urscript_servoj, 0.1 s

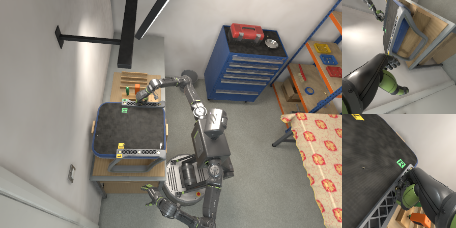R joints 72 83 -52 106 86 -73 15, 462 -405 1050, 1 3 -100, 99 15 1, 0, tips 18 34 107, 19 54 108, 7 44 68, -10 42 60, -21 40 55. L joints 67 69 -36 102 106 -77 -71, 488 303 1104, 58 0 -81, 2 100 1, 73, tips 15 -3 125, 21 -91 126, 4 -91 125, -13 -91 122, -27 -92 108. Torso joints 392. Base. Camera 567 560 2486, -19 -50 -84, -98 15 13
servoj([1.2521, 1.4426, -0.9088, 1.8488, 1.4942, -1.2661, 0.2599]) # right
rq_move(255) # right
set_thumb([0.018, 0.034, 0.107]) # right
set_index([0.019, 0.054, 0.108]) # right
set_middle([0.007, 0.044, 0.068]) # right
set_ring([-0.010, 0.042, 0.060]) # right
set_little([-0.021, 0.040, 0.055]) # right
servoj([1.1675, 1.1971, -0.6328, 1.7845, 1.8545, -1.3477, -1.2393]) # left
rq_move(60) # left
set_thumb([0.015, -0.003, 0.125]) # left
set_index([0.021, -0.091, 0.126]) # left
set_middle([0.004, -0.091, 0.125]) # left
set_ring([-0.013, -0.091, 0.122]) # left
set_little([-0.027, -0.092, 0.108]) # left
set_torso([0.392])
set_base([0.000, 0.000, 0.0000])

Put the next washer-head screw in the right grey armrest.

servoj([1.2521, 1.4412, -0.9089, 1.8482, 1.4934, -1.2653, 0.2601]) # right
rq_move(245) # right
set_thumb([0.018, 0.031, 0.106]) # right
set_index([0.019, 0.059, 0.108]) # right
set_middle([0.006, 0.044, 0.067]) # right
set_little([-0.021, 0.040, 0.054]) # right
rq_move(61) # left
set_thumb([0.015, -0.002, 0.125]) # left
set_ring([-0.013, -0.091, 0.121]) # left
set_base([0.000, 0.000, 0.0004])
